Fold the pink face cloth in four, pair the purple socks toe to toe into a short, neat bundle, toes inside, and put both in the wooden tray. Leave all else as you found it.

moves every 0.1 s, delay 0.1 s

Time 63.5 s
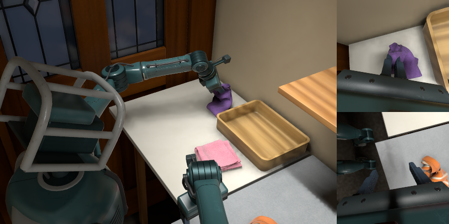C537 R525696396505596526587483546080e522636307 L557709556550578537510538408008e455674523

L498507481523523512500e493501502
L493509478523518515500e497499501
L487512475524514517500e499499500
L484514474524512517500e499499500
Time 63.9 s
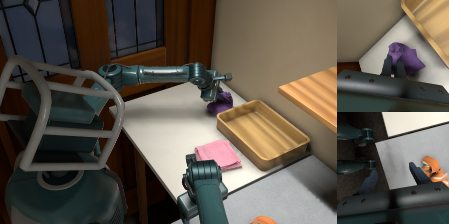C537 R525697396505596526587483546080e522636307 L555713548549573547473564428008e453674524

L489509483516508511500
L496503494
hold
hold
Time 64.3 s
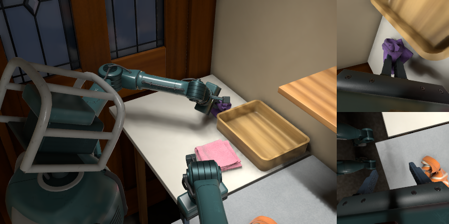C537 R525696396505596526587483546080e522636307 L551716542544569557458572445008e453674524

hold
hold
hold
L501500500
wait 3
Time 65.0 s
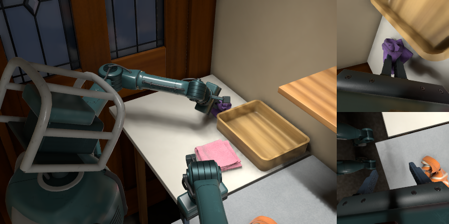C537 R525697396505596526587483546080e522636307 L551716542544570557458572445008e453674524

L502499503500500501506
L503498504500500501521
L503496503
L501493501501500500519
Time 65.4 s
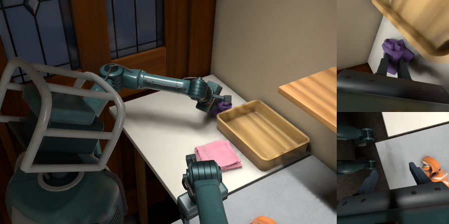C537 R525697396505596526587483546080e522636307 L552715543544570557457571445029e454674524

L495484495
L489475486499499499508
L487470475494495498500
L489470465489490497500
